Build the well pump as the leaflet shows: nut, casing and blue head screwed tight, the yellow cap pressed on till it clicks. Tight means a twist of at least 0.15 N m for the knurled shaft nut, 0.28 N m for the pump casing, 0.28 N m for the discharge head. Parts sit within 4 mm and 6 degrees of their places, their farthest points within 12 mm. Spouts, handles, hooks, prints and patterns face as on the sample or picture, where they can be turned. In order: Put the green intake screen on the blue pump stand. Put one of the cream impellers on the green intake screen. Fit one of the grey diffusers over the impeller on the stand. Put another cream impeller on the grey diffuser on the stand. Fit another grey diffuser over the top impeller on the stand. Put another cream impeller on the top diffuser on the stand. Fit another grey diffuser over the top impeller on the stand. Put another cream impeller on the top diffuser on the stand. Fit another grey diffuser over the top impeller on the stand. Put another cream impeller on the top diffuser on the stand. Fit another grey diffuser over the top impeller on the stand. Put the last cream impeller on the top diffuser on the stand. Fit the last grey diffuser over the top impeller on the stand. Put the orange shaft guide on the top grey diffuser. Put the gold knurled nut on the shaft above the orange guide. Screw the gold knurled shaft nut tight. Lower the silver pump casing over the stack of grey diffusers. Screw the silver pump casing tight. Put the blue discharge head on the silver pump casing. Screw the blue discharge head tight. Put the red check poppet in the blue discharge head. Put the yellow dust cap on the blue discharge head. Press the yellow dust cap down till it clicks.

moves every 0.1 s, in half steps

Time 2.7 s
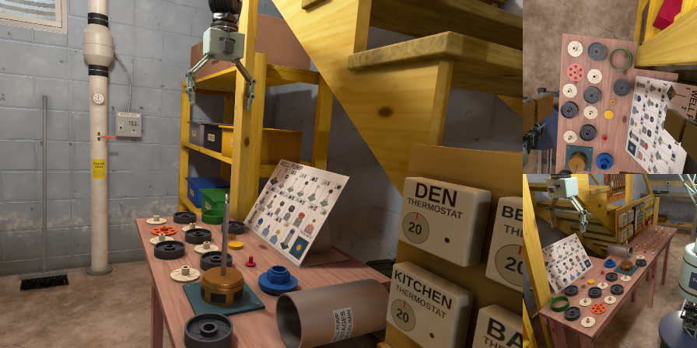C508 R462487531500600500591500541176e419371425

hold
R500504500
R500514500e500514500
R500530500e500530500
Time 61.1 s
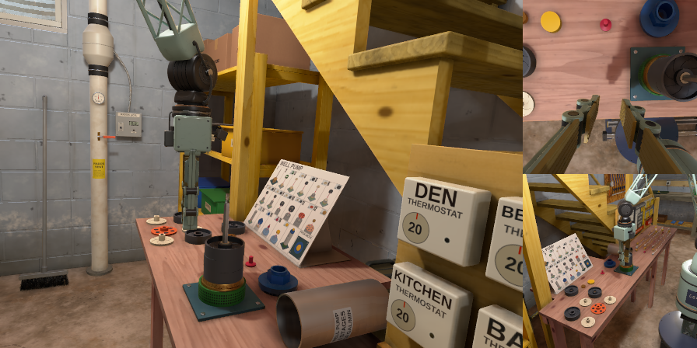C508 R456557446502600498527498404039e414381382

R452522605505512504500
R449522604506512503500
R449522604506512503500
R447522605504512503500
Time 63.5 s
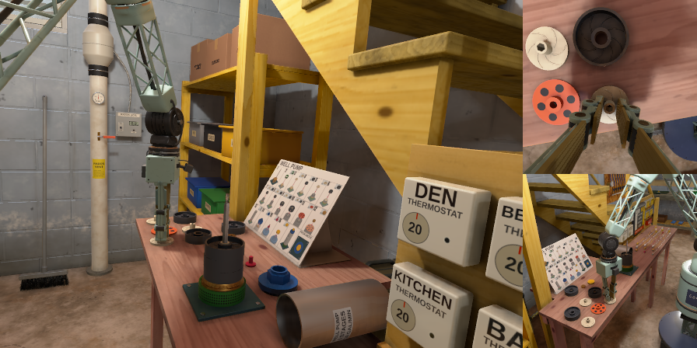C508 R426585494500600500512500401018e408404429

hold
hold
hold
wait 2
R503474496
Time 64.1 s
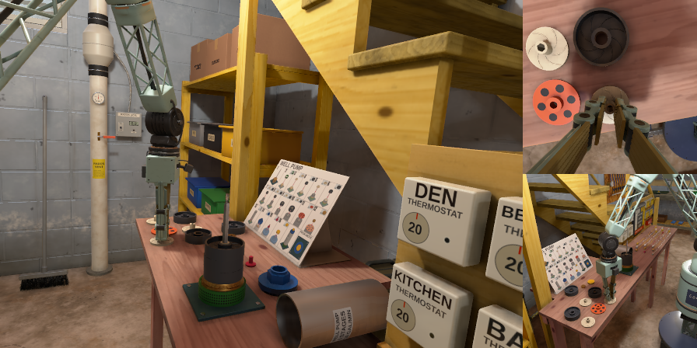C508 R426585494500600500512500401016e408404429

R508446489500500500504
R523424467500496500500
R540424447500492500500
R553426429498490501500
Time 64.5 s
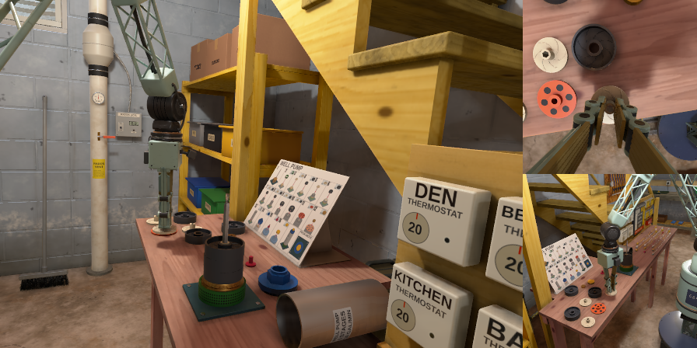C508 R431572488500600501515501401016e408396417

R557432424498490501500
R559436423497490499500
R558436421496490497500
R558434421495490498500
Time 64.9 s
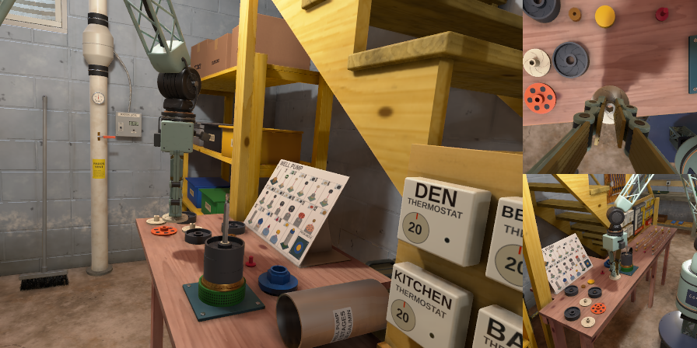C508 R442558472499600503522503402016e410386397

R558436421495490498500
R559436423495490498500
R558436421496492497500
R558436421495492498500
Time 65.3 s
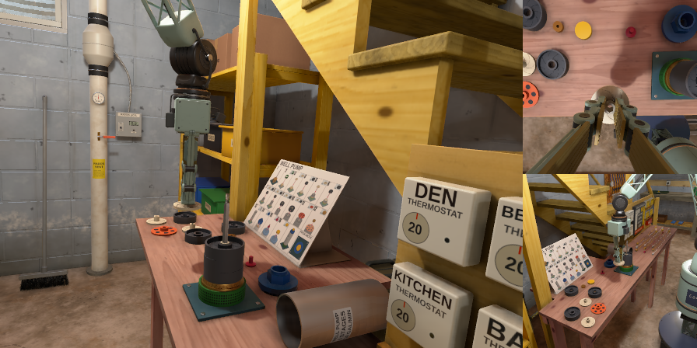C508 R454544456499600502529503404016e410380380

R560436421495490498500
R560436422494490497500
R559436423495490496500
R558436421496490497500
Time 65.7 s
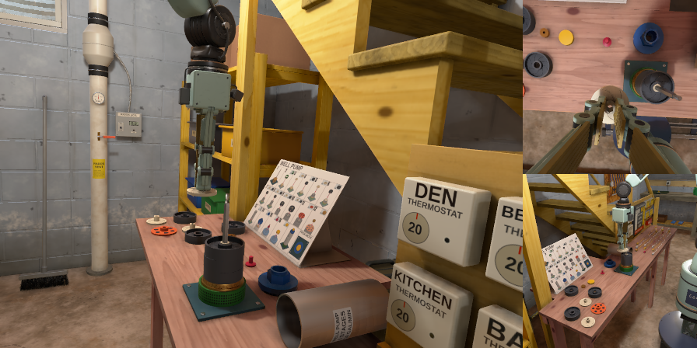C508 R466531440499600502536502407016e407376365

R560442421495490498500
R563458419495494498500
R561480420495496498500
R546506441
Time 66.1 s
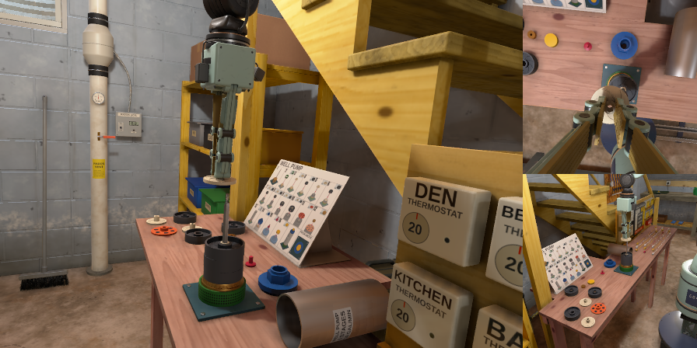C508 R479521423499600502541503409016e405374355

R527520465
R511520487
hold
hold
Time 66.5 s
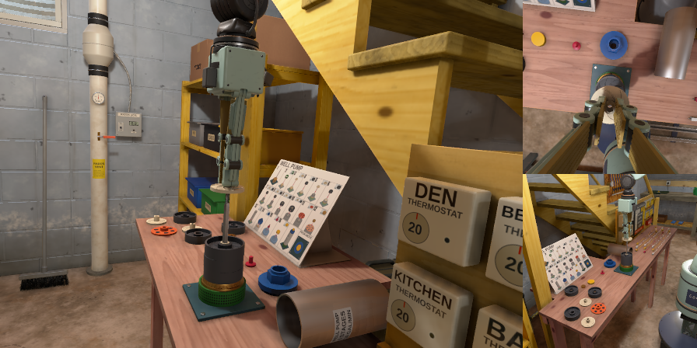C508 R482524418499600500541500409016e408374355

hold
R500514500
R500530500
R501546502
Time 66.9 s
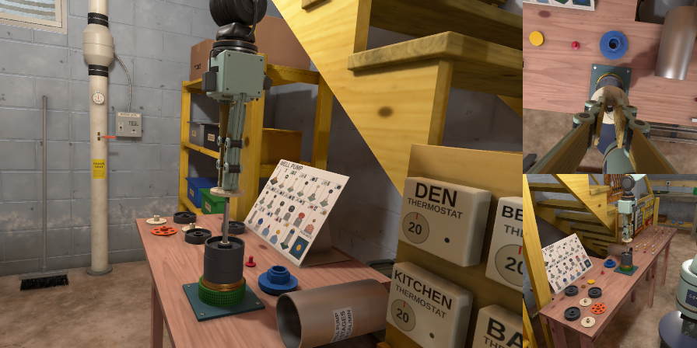C508 R482527418500600500541500409016e409374356

R500552500
R500566500
R500574500
R499578498
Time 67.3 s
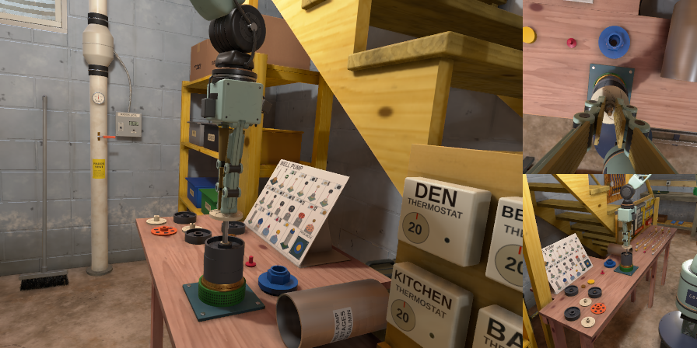C508 R482541418499600500541500409016e416377362

R500572500
R500552500
R500532500501500497523
R499516498
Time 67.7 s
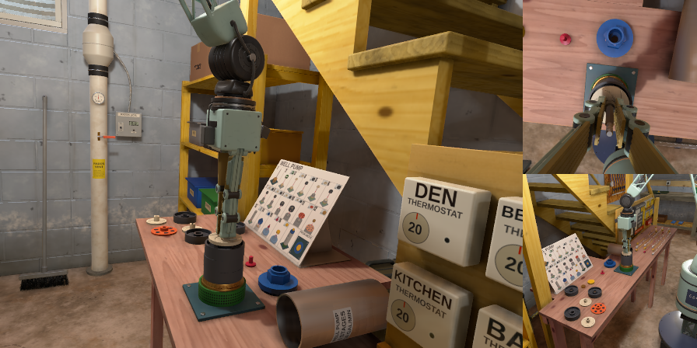C508 R482552419499600500541500409016e423380368

hold
hold
hold
hold
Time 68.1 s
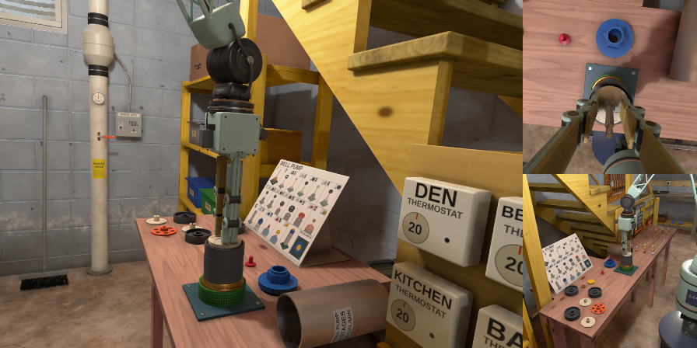C508 R482553418500600500541500409039e423380368

hold
hold
R512480505
R526462515
R547464541
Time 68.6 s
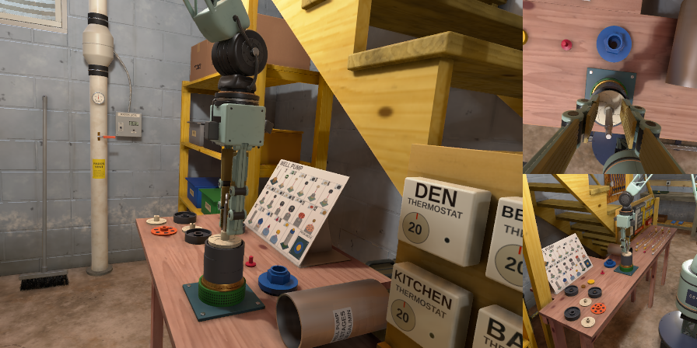C508 R486548420500600500541500409039e422379367

R557486569
R529508593
R488518604
R456524605
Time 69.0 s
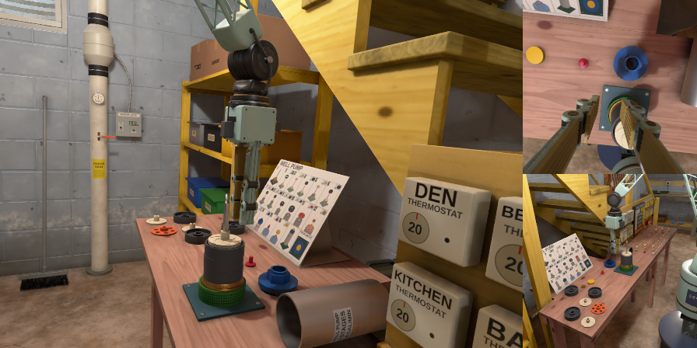C508 R489550440500600499541499409039e428384378

R446526603
R443526601
R442526604
R443526601
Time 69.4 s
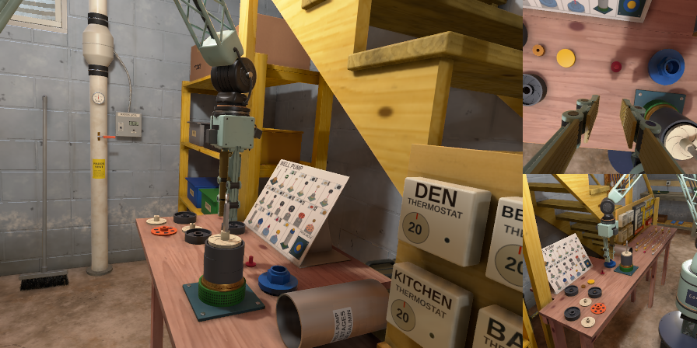C508 R478555461501600498541498409039e426388392

R441526602
R443526601
R444528603
R446530602
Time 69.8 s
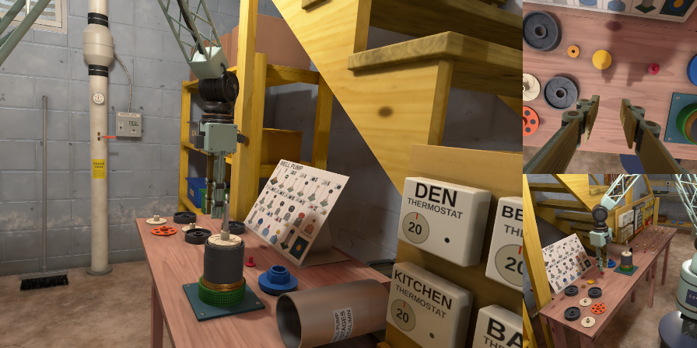C508 R466560482501600498541498409039e424394406

R448534603
R454538601
R463540597
R474534575
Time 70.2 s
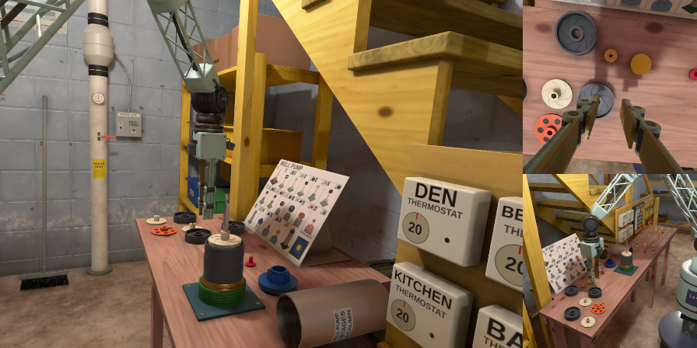C508 R457568502501600498541498409039e422403422

R483524548
R492512523
R498504508
hold
